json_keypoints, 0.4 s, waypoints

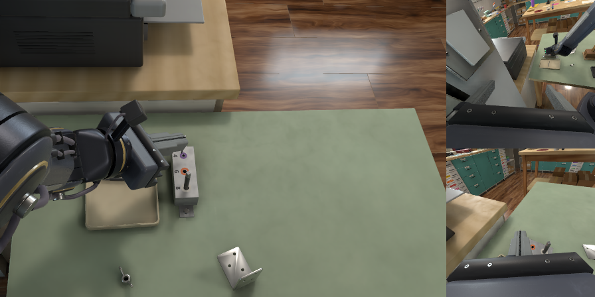R 420 -497 87, 50 -70 -51, -81 -59 1, 1. L 363 20 343, 48 -72 -51, -88 -38 -29, 110. Camera 5 -479 765, 51 -12 -85, 1 -99 14
{"right": {"points": [359.5, -413.7, 148.2, 428.3, -491.2, 86.7, 410.9, -503.7, 86.8]}, "left": {"points": [305.1, 106.3, 403.4, 305.7, -4.6, 323.9, 419.8, 45.3, 361.4]}}

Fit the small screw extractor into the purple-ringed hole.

{"right": {"points": [359.6, -415.3, 145.4, 428.0, -493.2, 84.1, 411.8, -505.0, 84.2]}, "left": {"points": [305.3, 105.9, 402.8, 306.1, -5.1, 323.4, 420.0, 44.9, 360.9]}}
